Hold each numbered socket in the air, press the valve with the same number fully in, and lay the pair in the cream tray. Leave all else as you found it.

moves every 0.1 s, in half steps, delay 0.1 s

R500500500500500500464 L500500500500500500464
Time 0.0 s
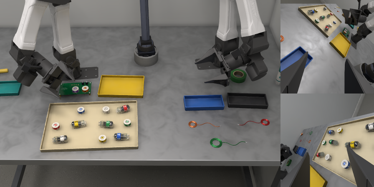C544 R433704471574531440434550444075 L545705485408536483466449579075

R503502499500494504500 L495500496489510495500
R505504498497484512500 L488500486473524486500
R505508498496472520500 L477500477455540478500
R506512501495464526500 L469502471441550475500
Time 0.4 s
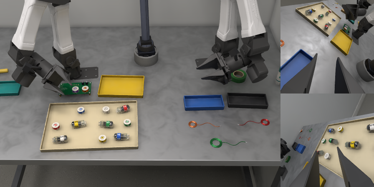C544 R434705471577535446436544437039 L543705483409541491475465590039

R506512502494462528500 L462504468435558474500
R507512505493460527500 L459508465432560475500
R507512505493458527500 L454512460431562479500
R505514504493458527500 L452514460430562481500
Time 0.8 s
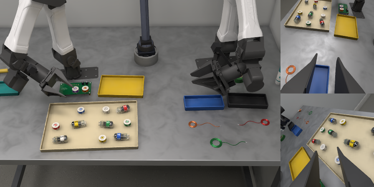C544 R435708471581548465448530420039 L535706476416554505513511599039

R503514503491458526500 L449516461432564481500
R502514501492458525500 L447516462431564483500
R502514501492456525500 L449516461432566486500
R501514503491456526500 L452512460434568487500
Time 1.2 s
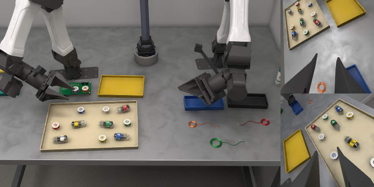C544 R435710471578561484469516406039 L526709469427567511555548568039

R501514503491458526500 L453512458436570487500
R499514502490456524500 L449512456435572489500
R499514502490456524500 L447512455435574489500
R498514499490456524500 L447512455437574490500
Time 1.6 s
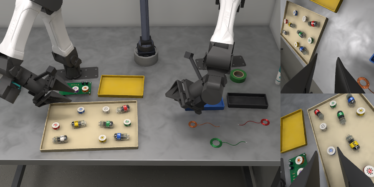C544 R435713471569573501495506400039 L516710460438578511579561509039

R498512499490456524500 L449512456437574490500
R496514498490456524500 L448512458439574491500
R496514498488456523500 L447512457439576491500
R497512497488454523500 L443514456439578491500
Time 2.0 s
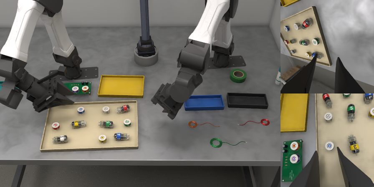C544 R435716471554583513524499403039 L506712451447585504570546446039

R494512493487454525500 L441512455439578491500
R493512491487456525500 L439508454440576492500
R493512491488458523500 L437504455443572491500
R494510489489460519500 L435502459445566491500
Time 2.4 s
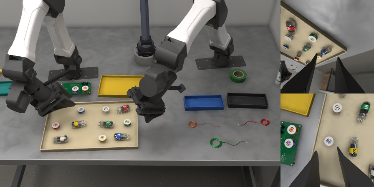C544 R434718470535592519552497415039 L495713442452588495532511406039

R494508489491468516500 L445500470456554492500
R498506490493476512500 L459500478467540495500
R499504493497484507500 L475500487480524496500
R500502496498492504500 L487500494490512498500
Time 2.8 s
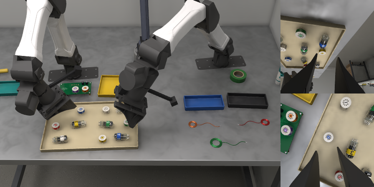C544 R434719468524595519566499425039 L486713437454588487503487401039

R499500497
hold
hold
R504506502500494500500 L488518502501502498500
R512518503500488500500 L471540507503504497500
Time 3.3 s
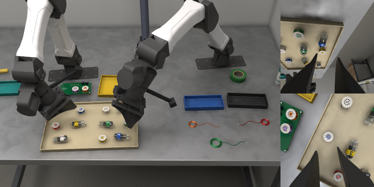C544 R434720468523595520568499426039 L485713437454588487501486401039

R518530508502482501500 L466548509506506496500
R523540512504480500500 L470542509504506495500
R522544514504484500500 L480524506
R518544514
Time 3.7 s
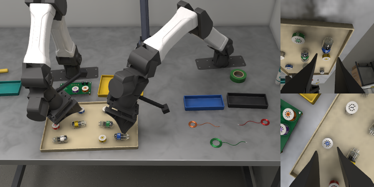C544 R438726469521595523576499434039 L480721439456589491498489401039

R510536513
R505526509
R504516506
hold
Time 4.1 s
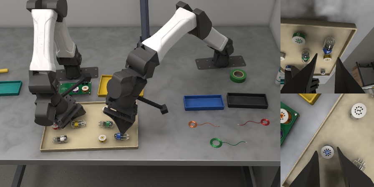C544 R440731471521595524576499435039 L480721439456589491497489401039

hold
hold
R496502498 L489514495
R493500497 L479526493
R495498496 L475538493
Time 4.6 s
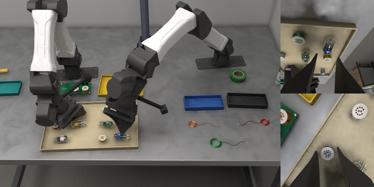C544 R439732471521595524576500435039 L479722439455589491497489401039

L477542497
L482538497
L485528495
L490516498
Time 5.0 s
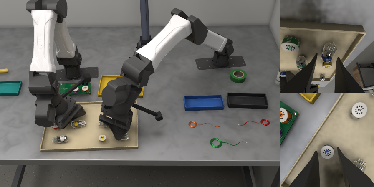C544 R439731471521595524576500435039 L475729438456589491497489401039

hold
hold
hold
L497502503
L496496505
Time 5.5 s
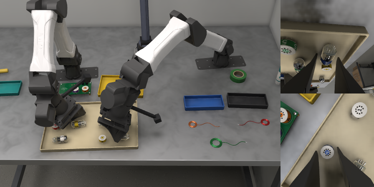C544 R439731471521595524576500435039 L474729438455589491497489401039

L497496503500500500500
hold
hold
R498500499500500500461 L497502501500500500461
hold
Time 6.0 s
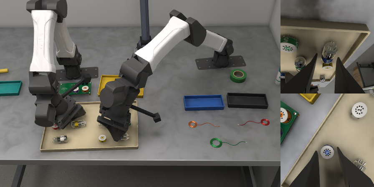C544 R439731471521595524576500435037 L474729438455589491498489401033

hold
hold
R498486499 L497484503
R501460498 L494452504
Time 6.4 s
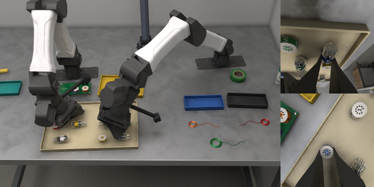C544 R439731471521595524576500435024 L474728438455589491497489401021

R511440494502510496500 L490428502506494511500
R526438485506528487500 L485418500516486533500
R545446480510542478500 L481424505527480549500
R556458476514550473500 L481432503533480556500
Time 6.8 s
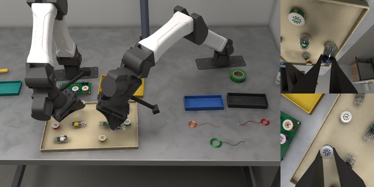C544 R444720469532592524565497424024 L471714439440580495507499400021

R561464474519552471500 L480432500536484557500
R560466472522552470500 L486428503536488557500
R558468471526550470500 L488418502537494555500
R557470468530550467500 L493414506540502554500
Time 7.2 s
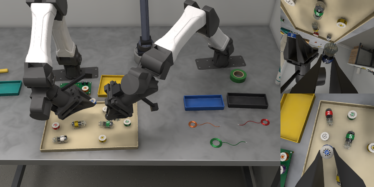C544 R456713463557580521535499406024 L468702439415552506511528405021

R555474469533548469500 L492418508539510552500
R557474470536544468500 L490430518538518547500
R553474473538540468500 L486456522531520535500
R545476476537534470500 L483492523518514519500
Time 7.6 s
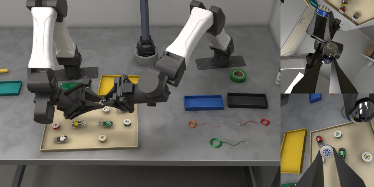C544 R467708457578561516506518402024 L465688442405519523489551414021

R535480480530528476500 L488518517510506507500
R524486484523520482500 L490526513
R514492493516512487500 L492520508503502499500
hold
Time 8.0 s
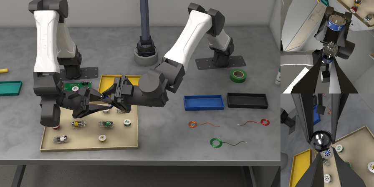C544 R472705454587548513495534406024 L463690444405515526485553417021

L498510504
R502498501
hold
L491512505506504502500
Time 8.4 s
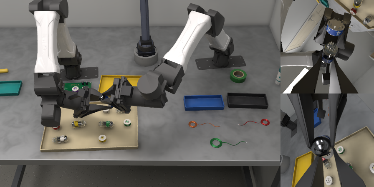C544 R472705454587547513495535406024 L463691444405515526485553417021

L481518509514510504500
L477524514515514505500
L481520514512512503500
L489512510
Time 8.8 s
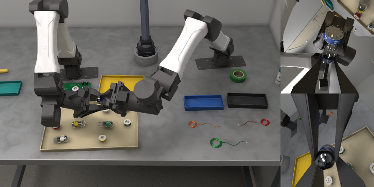C544 R472705454587547513495535406024 L459694446406510534478560423021

hold
L497502503
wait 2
L503504497500498500500
L509504495499498502500
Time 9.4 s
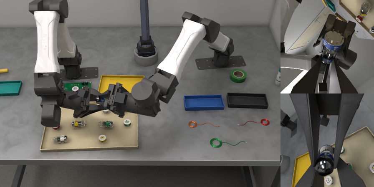C544 R472705454587548513495535406024 L459694446406509534478560423021

L508506501
L509504500
R502494496500500496500 L509508500503498499500
R501490494498502495500 L511514500506500496500
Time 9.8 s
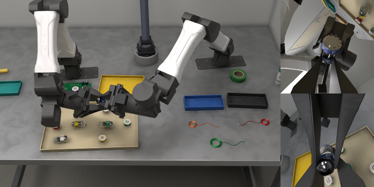C544 R472705454587548513495535406024 L460695446406509534477559423021

R502488494 L511514500
R502486494498502495500 L511512500508500497500
hold
hold
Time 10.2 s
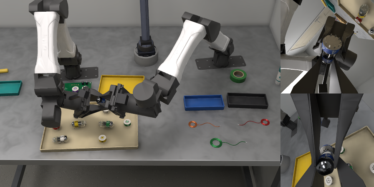C544 R471705454587547513495535407024 L460696446406508534478559423021

L516508498
L520502498
L520502498
hold
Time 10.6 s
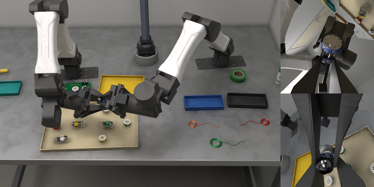C544 R472705454587547513495535407024 L461695446406508534478560423021

hold
R497478488495504491500 L515530505514500493500
R494468480492508488500 L520554513522502490500
R491450470486510481500 L532578522533504484500
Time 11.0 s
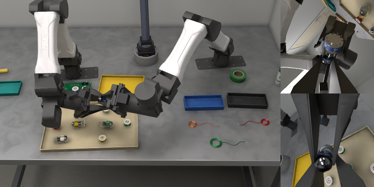C544 R471705454587547513495536407024 L461696446406508534478560424021

R488430462481514474500 L545602532544508478500
R485412454477518468500 L555626544557512470500
R479394443471520461500 L567650553569514462500
R472374438468524453500 L577668564582516457500
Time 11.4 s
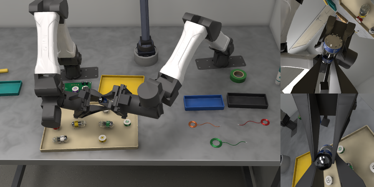C544 R471705453587547512494535407024 L462697447406506534477560424021

R467356431463526449500 L588682573594518454500
R467352429462528447500 L588678573594518454500
hold
hold
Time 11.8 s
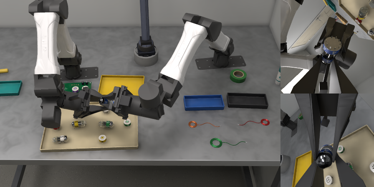C544 R471705453588547512494535407024 L462698447406507534477562425021

R468352432
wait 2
R476372440468522453500 L573654562578516460500
R481392448473520462500 L558632551565514465500
R488416458479516469500 L544610539552512470500
R494436469485512474500 L534586528541510476500
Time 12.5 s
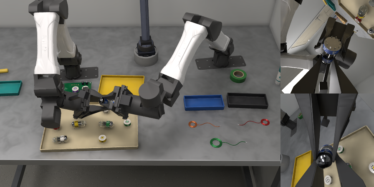C544 R471705453587548512494534406024 L462697447406507533478560423021

R498454480491508481500 L522560520529506482500
R500474491497504488500 L512534512516504489500
R502494501502500496500 L502504505503500497500
R503512512506498502500 L494478499494498504500
R503514512506496502500 L496472494491496505500
R502514512
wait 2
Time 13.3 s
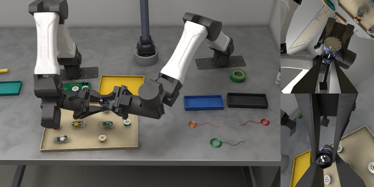C544 R471706454586548514496535406024 L461697446405506532478559422021

R498504506504500500500 L500486500497498501500
R497496503501502498515 L506498501501500498500
R498496504 L503500503501500498500
R499496502501500498500 L503498503501500498500
L502494501
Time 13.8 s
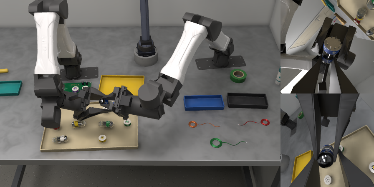C544 R471706454587548514495535406039 L462698446406507532478560423021

R496500500 L503494499501498498500
R473512508496498505500 L522498485501488492500
R452528516487494514500 L536504476501476483500
R452538521477486529500 L535516474501462468500
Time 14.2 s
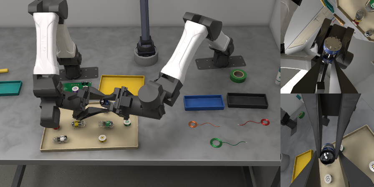C544 R468707455586550513496533406039 L464699445405511528485562423021

R464540524468480543500 L523530477502456455500
R471534518464480548500 L518540477499456447500
R471528511466482544500 L516546479497460442500
R477522508472486536500 L513544480491466440500
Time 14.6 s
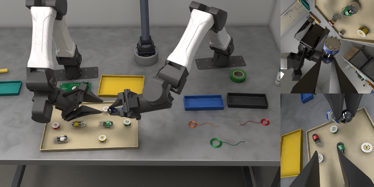C544 R461714459567574510501512401039 L469707441409541502526561425021

R484514506481492524500 L512540477488472438500
R491508505490496513500 L514538473487478435500
L520542474489484434500
L529554482488490436500
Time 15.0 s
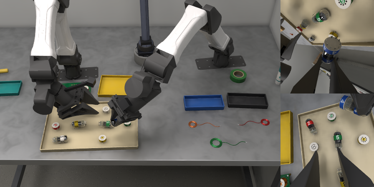C544 R458717460555583504506501400039 L472715436437575483561535429021

L533564488490494443500
L524562495494498465500
L506554496
L498540499
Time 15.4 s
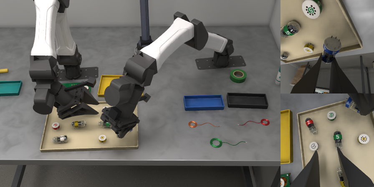C544 R458717460555583504505501400039 L478726434464590477571510431021

L500532504501500498500
L501520503
L504520506
hold
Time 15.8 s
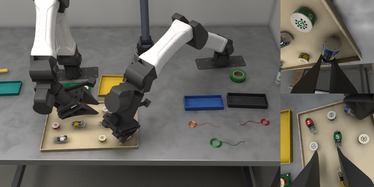C544 R458717460555583504505501400039 L477729434463590475571510431021

hold
R502500501497500501461 L504512500501500498500
L504506495500500500518
R499500502499500502511 L501504498
hold
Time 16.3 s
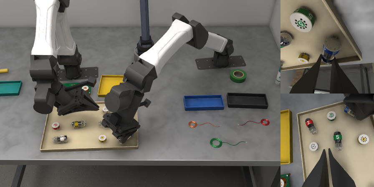C544 R458717460555583503505500400006 L478729433463590475571510431039

hold
hold
hold
L499498497
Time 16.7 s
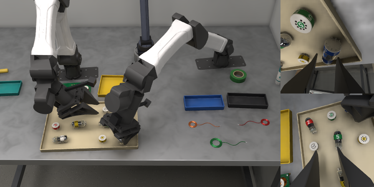C544 R458717460555584503505501400039 L478729433464590475571510431039

L499472497
R503500499499498502500 L509446495502494501500
R515504496499490508500 L539442501512470503500
R530506491498482519500 L571458511523444503500
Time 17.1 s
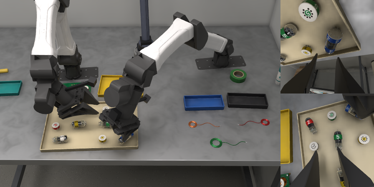C544 R459717460553585504508500400039 L480721433464590474576512436039

R547510488497474527500 L604484521533426504500
R554512486495470533500 L613496525534418506500
R559514484491468535500 L615500532533416505500
R561514481489468535500 L609496536531416505500
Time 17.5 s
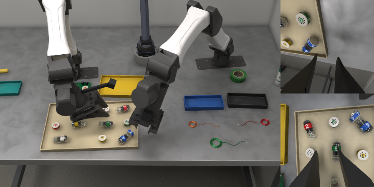C544 R469719457534594509527500404039 L501720437474594478596524488039

R559512484487470531500 L598490536526422505500
R553512488485474529500 L589488532521430507500
R544510493489478521500 L570490524517446505500
R533506495494486515500 L549494517512462503500
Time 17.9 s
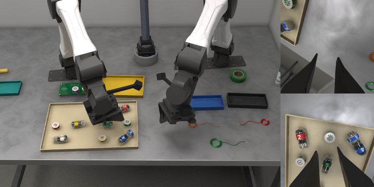C544 R479721454514599504544497410039 L518719443480596482589525537039

R520504500496492509500 L525496508506480502500
L511498509504492502500
hold
hold
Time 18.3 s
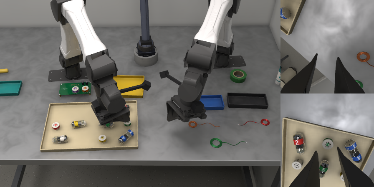C544 R482722454511599502547497412039 L521718444481597482586525545039

R499514497500500500500
R497526497498500499500
R501540503
R502546505
R502540505502500501500
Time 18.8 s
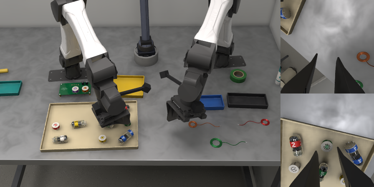C544 R482727454511599501548496412039 L521718444481597483586525545039

R503528503
hold
R501508503
hold
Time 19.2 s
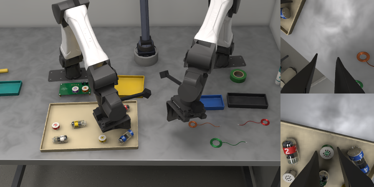C544 R483731454511599502548496412039 L521718444481597483586525545039

hold
R501498503
R504494502500500500500
hold
R504496500
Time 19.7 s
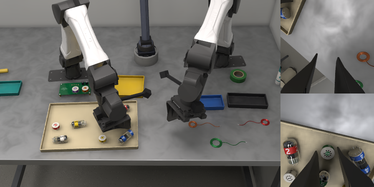C544 R483731454511599502548497412039 L521718444481597483586525545039

hold
hold
R501494498498500499461
hold
R503496499
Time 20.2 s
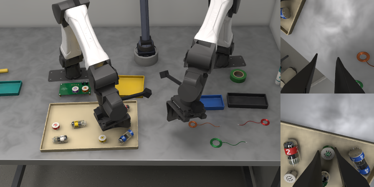C544 R483731454511599502548496412024 L521718444481597483586525545039

hold
R503492499
R503474499
R502454501498504499500
R499442508498520499500
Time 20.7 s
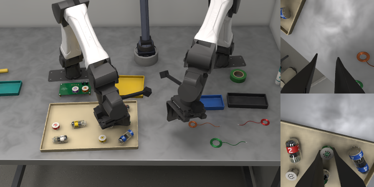C544 R483727455511599502547497412024 L521718444481597483586525545039

R496450520500536500500
R493490521500538500500
R492534518502532501500
R493554512502518501500
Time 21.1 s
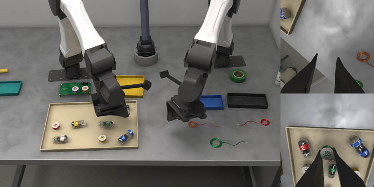C544 R482724458511599500526497403024 L521718444481597483586525545039

R495546507502508501500
R499530502
R501522503
hold
